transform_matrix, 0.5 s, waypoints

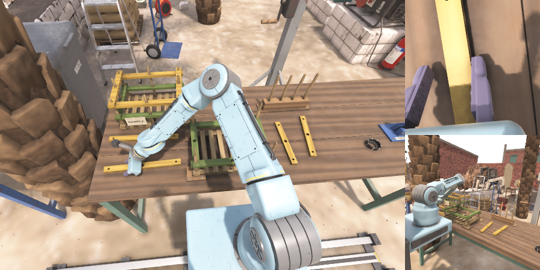R 423 452 22, -1 67 -74, 100 3 0, 44. Base. Head -6 54. Camera 12 177 757, 58 -6 -81, -10 -100 0
matrix: -0.023 1.000 -0.015 0.423 0.742 0.027 0.669 0.452 0.670 0.004 -0.743 0.022; gripper: 0.044
base: 0.000 0.000 0.000
head: -0.100 0.950

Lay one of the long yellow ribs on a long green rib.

matrix: -0.019 1.000 -0.010 0.421 0.743 0.021 0.669 0.451 0.669 0.005 -0.743 0.018; gripper: 0.017
